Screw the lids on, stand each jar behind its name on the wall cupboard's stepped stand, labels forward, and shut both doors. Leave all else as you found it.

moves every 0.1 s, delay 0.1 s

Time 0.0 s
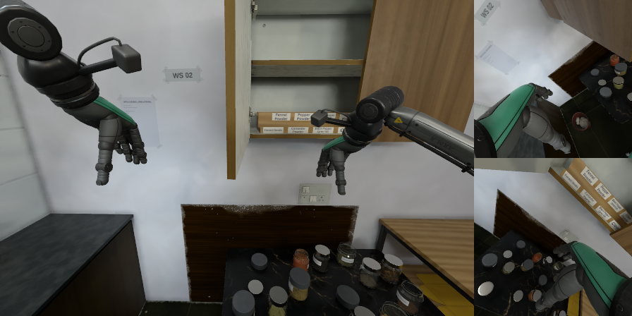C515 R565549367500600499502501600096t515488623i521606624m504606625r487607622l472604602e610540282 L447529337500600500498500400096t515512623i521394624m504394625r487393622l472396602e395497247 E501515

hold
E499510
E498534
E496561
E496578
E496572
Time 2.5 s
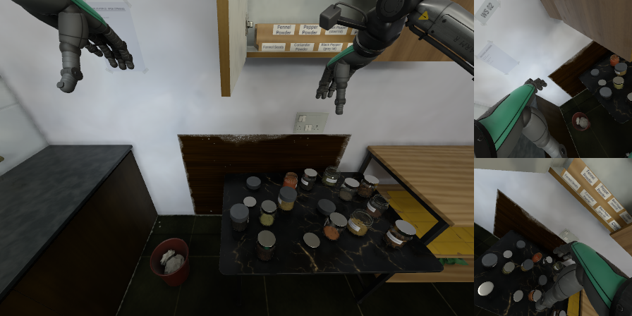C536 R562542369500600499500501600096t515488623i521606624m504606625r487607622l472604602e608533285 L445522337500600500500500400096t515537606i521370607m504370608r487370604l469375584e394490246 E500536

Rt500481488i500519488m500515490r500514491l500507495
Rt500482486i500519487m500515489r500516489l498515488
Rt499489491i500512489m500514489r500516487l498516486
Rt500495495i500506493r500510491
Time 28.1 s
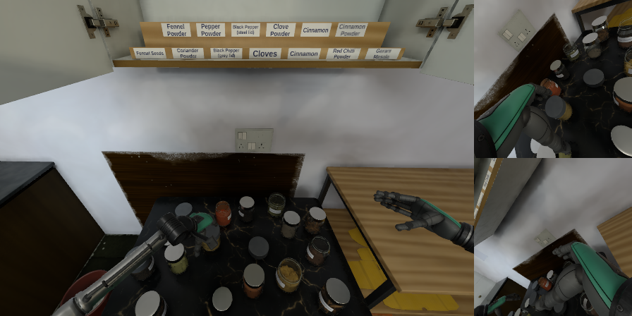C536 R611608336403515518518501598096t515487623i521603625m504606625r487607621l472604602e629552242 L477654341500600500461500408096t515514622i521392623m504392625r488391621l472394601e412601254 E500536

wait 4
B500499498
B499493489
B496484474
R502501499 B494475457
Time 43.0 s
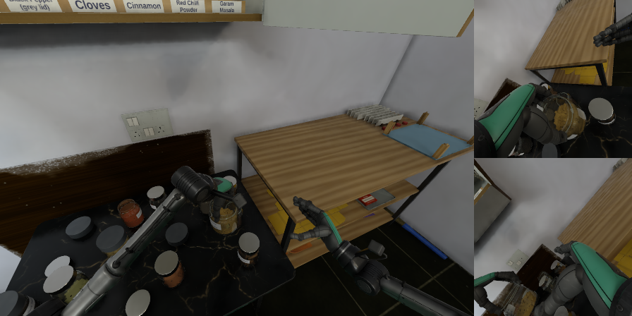C538 R543624335406501533533497594096t515480619i520610622m504614621r487615617l471612597e617581236 L495618341500600500461500408074t515497625i521407626m504407625r488412621l472410609e426602263 E500536

R441509495498506501500i500504497 L509493502
R449507496498505501500i500504497
R463505497499504500500i500504497
R477503498i500504497
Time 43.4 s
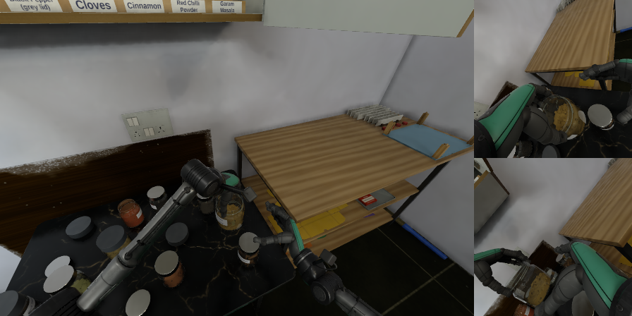C538 R520628334409499541541500591096t515480619i521610622m504614621r487615617l471612597e601598229 L498615342500600500461500408074t515497625i521407626m504407625r488412621l472410609e431601267 E500536

R489501498499501500500i500504497
Ri500504497 Lt501457493m501515499
Ri501504497
Ri501504497
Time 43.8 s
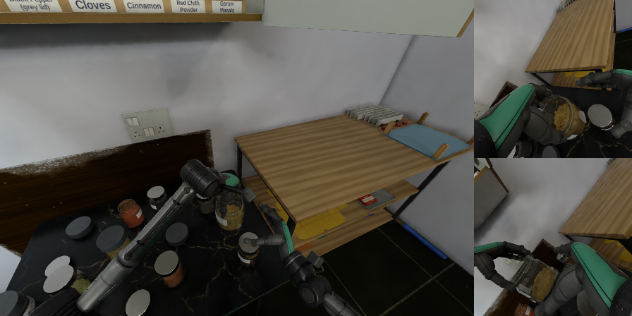C538 R516628333409500542542501591096t515480619i520610622m504614621r487615617l471612597e594603226 L498616341500600500460500408074t515497625i521407626m504407626r488412621l472410609e431602267 E500536

Ri500504497
Ri500504497
Ri500504497
Ri500504497
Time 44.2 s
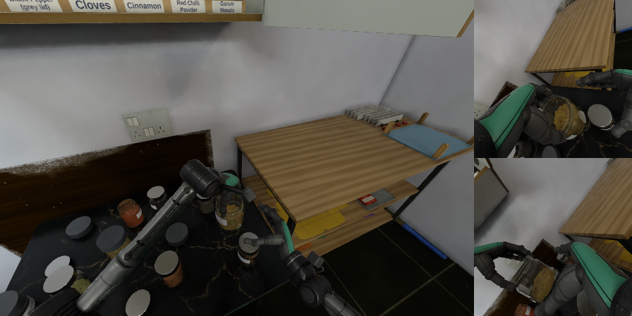C538 R516628333409500542542501591096t515480619i521610622m504614621r487615617l471612597e594602226 L498616341500600500460500408074t514497625i521407626m504407626r488412622l472410609e431602266 E500536

R500500500i500504497
R496500502i500504497
R491500504i501504497
R484500507501500500500i501504497
R478500510i500504497
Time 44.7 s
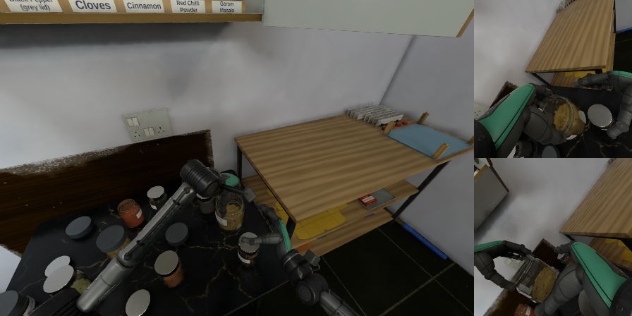C538 R514628334409500542542500591096t515480619i521610622m504614621r487615617l471612597e592603227 L498616341500600500460500408074t514496625i521407626m504407626r488412622l472410609e431602267 E500536

R474500512i500504497 Lt504457493i499529498
R474500512i500504497
R476500511i500504497
R479500509i500504497
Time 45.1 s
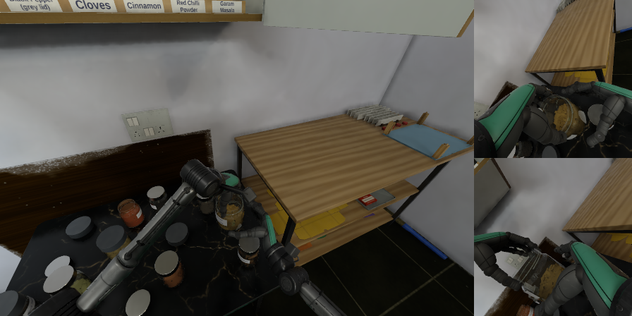C538 R503629339409500542542500591096t515480619i521610622m504614621r487615617l471612597e583608231 L498616341500600500461500408074t515497625i521407626m504407626r488412622l472410609e431602266 E500536

R484499507i500504497
R489500505i501504497
R494500503i501504497
Ri500504497
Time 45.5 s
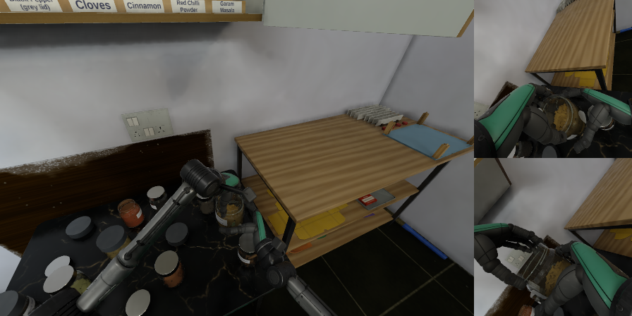C538 R497629342409500542542500591096t515480619i521610622m504614621r487615617l471612597e577610233 L498616341500600500460500408074t515497625i521407626m504407626r488412622l472410609e431602266 E500536

Ri500503497
hold
Ri500502498
hold
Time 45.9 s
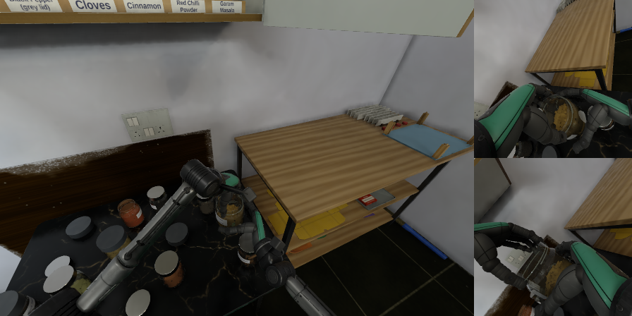C538 R497629342409500542542500591096t515480619i521612620m504614621r487615617l471612597e576610234 L498616341500600500460500408074t515497625i521407626m504407626r488412622l472410609e431602267 E500536

Rt500504503i500496503m500495503r500495503l501490506
Rt500509505i500490505m500490504r500489504l501486509
Rt500512505i500486505m500488504r500487504
Rt500513503i500487503m500489502r500489502
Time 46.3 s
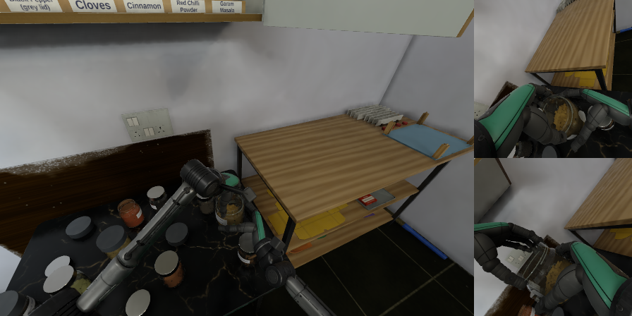C538 R497629342409500542542500591096t515486622i521607624m504607624r487607621l472601604e576610234 L498616341500600500460500408074t515497625i521407626m504407626r488412622l472410609e431602266 E500536

Rt500503501m500490501r500490500l500494503
Rt500495498i500495500m500488500r500489500l500496502
Rt500508501i500494501m500499500r500497500l500499501
Rt500530503i500487502m500498500r500497500
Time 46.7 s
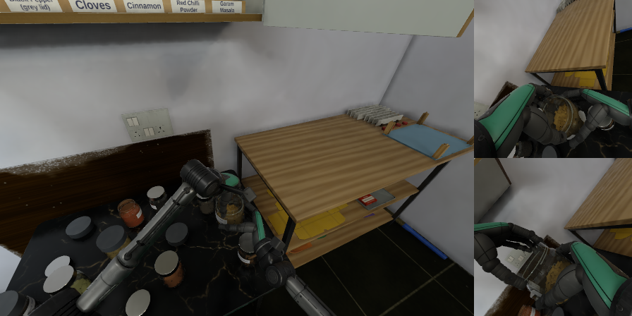C538 R497629342409500542542500591092t515489623i521596625m504594625r487594621l472595607e576610234 L498616341500600500460500408074t515497625i521407626m504407626r488412622l472410609e431602266 E500536

Rt501547500i500478501m500494500
Ri499475501m500491500r501493500
Rt502548499i499468498m500484499r501492501l500499500
Rl500496502
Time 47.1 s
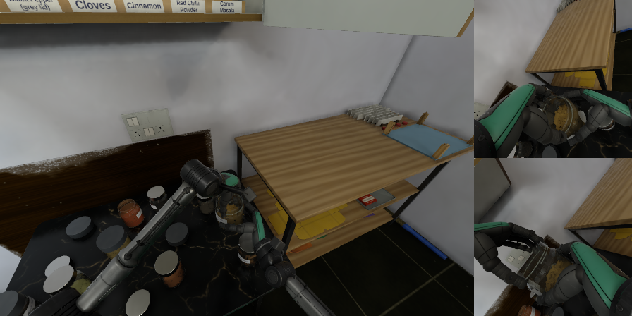C538 R497629342409500542542500591086t515495624i521596626m504596625r487595621l473594607e576610234 L498616342500600500460500408074t515497625i521407626m504407626r488412622l472410609e431602266 E500536

hold
Rt502550498i500470498l500498501
hold
Lt502474498i499518500m500509499
Lt500496500i500503500m500502500
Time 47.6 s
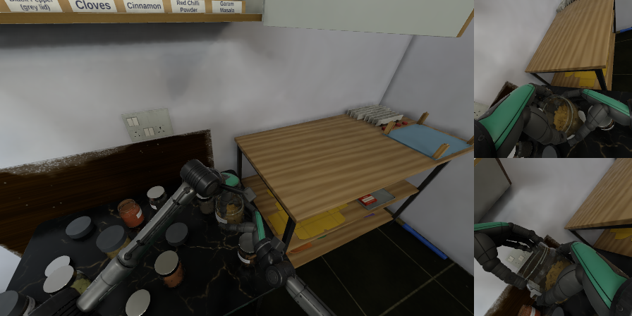C538 R497629342409500542542500591085t516494625i521594625m504595626r488595622l473590609e576610234 L498616342500600500460500408074t515497625i521407626m504407626r488412622l472410609e431602267 E500536

Lt500501500i500499500m500499500r500499500l500499500
Lt500501500i500499500m500499500r500498500
Lt500501500i500499500m500498500r500497500l500498500
Lt500502500i500498500m500498500r500497500l500497499
Lt500508500i500495501m500492500r500490500l500492496
Lt500514497i500488498m500488499r500485499l500486493
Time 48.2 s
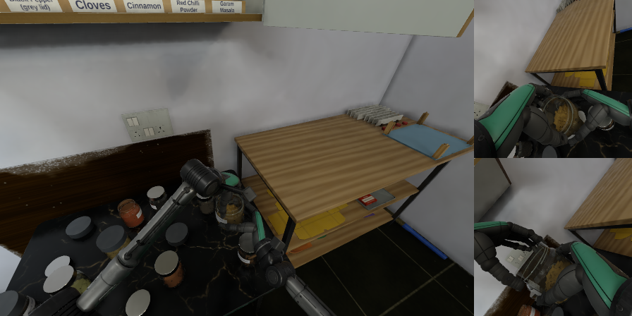C538 R497629342409500542542500591085t516495625i521595625m504595626r488595622l472590609e576610234 L498615342500600500460500408082t515501625i521403625m504403626r488408622l472407608e431601267 E500536

Lt501516495i500486495m500485496r500482496l500485492
Lt501510495i500490495r500486496
Lt500506497i500491495
Lt501502498r500497499l499496497
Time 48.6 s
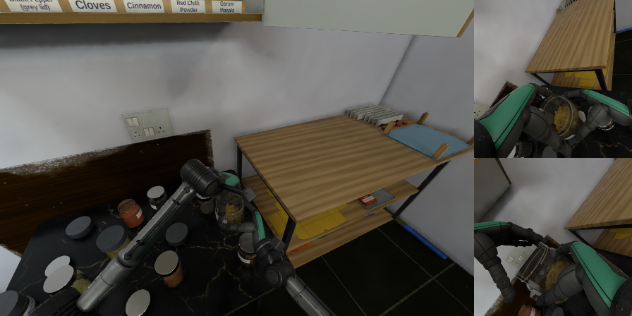C538 R497629342409500542542500591085t516495625i521595625m504595626r488595622l472590609e576610234 L498615342500600500460500408096t516518620i521391623m504387622r487387618l473392600e431601267 E500536

Rt500549498i499470498m501485499r500494500l502500500 Lt503502499
Lt500502499
Lt499501500
hold
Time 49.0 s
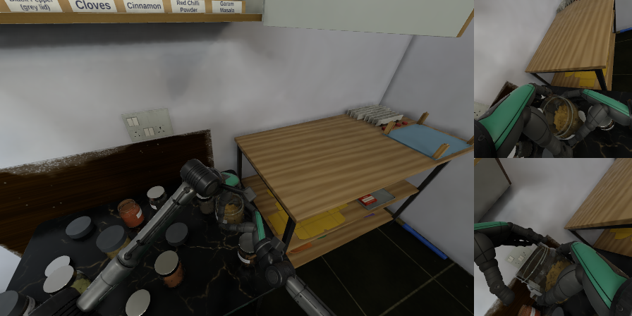C538 R497629342409500542542500591085t515495625i521595625m504595626r487595622l473591609e576610234 L498615341500600500460500408096t517519619i521389622m504386622r487386618l472391599e431601267 E500536

Lt499499500
hold
hold
L500499500
L500497500
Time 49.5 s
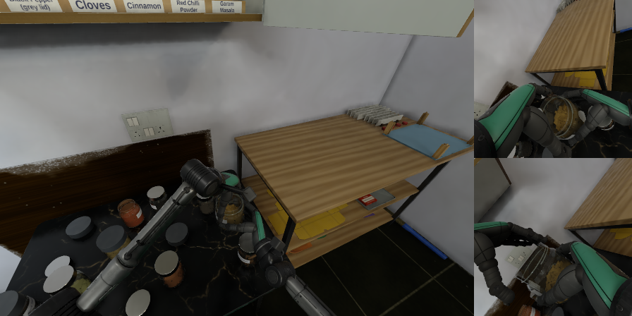C538 R497629342409500542542500591085t515495624i521595625m504595626r487595621l473591609e576610234 L498615341500600500460500408096t515519619i521389622m504386622r487386618l472391599e431601267 E500536

Rt502549499r500493501l501499500 L500492499
L499486500
L496478502500501500500
L489473505499502500500
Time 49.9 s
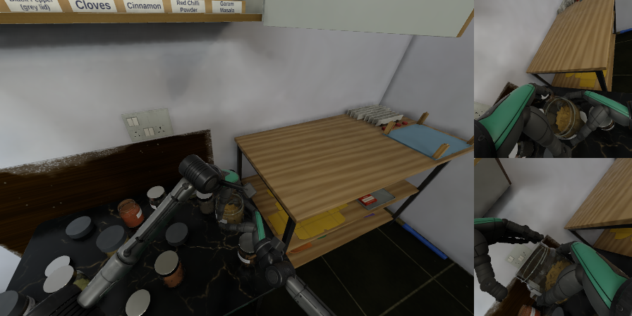C538 R497629342409500542542500591086t515494625i521595625m504595626r487595622l473590609e576610234 L498611342500600500460500408096t515519619i521389622m504386622r487386618l472391599e431601268 E500536

L478472509499505499500
L468480513499507499500
L459495516499509499500
L454511518499510499500
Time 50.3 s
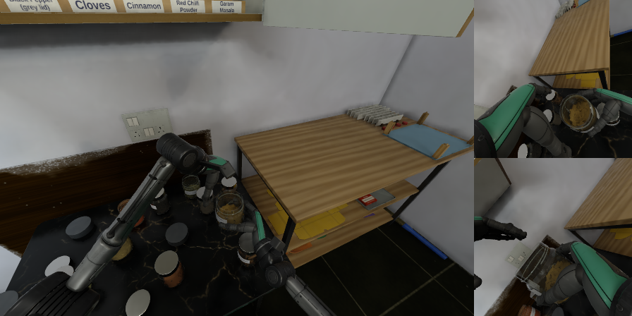C538 R497629342409500542542500591086t516494625i521595625m504595626r487595622l473590609e576610234 L488602346501600499453499412096t515519619i521389622m504386622r487386618l472391599e427597272 E500536

L453526516499511499500
L455536513499512500500
L457542510499511500500
L460545508500511500500
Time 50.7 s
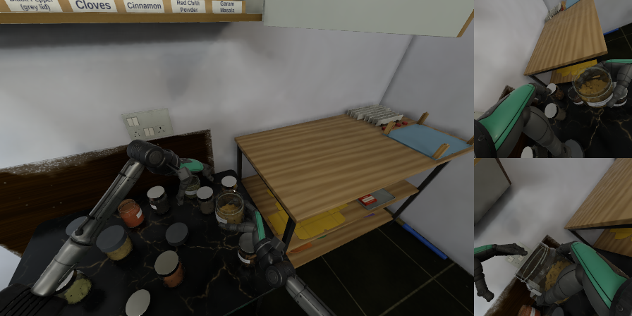C538 R497629342409500542542500591086t516494625i521595625m504595626r487595622l473590609e576610234 L469614352501600497439498420096t515519619i521389622m504386622r487386618l472390599e417596267 E500536

L462547506500510500500
L463548505501510500500
L463550503502510500500
Ri499469498r501494500l502501500 L465548501502509500500
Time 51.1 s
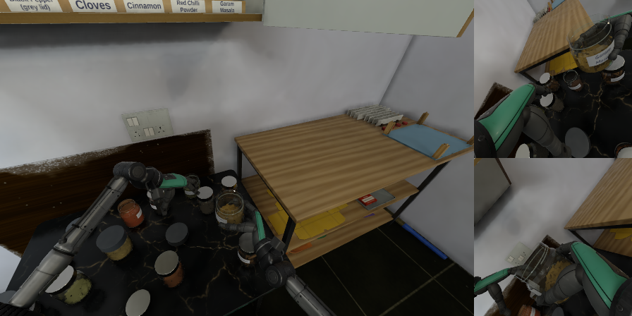C538 R497629342409500542542500591086t516494625i521595625m504595626r487595622l473590609e576610234 L453634355501600497428499430096t515519619i521389622m504386622r487386618l472390599e411595262 E500536

L469543500502508501500
L476534500502507501500
L484524500
L490514500501502500500
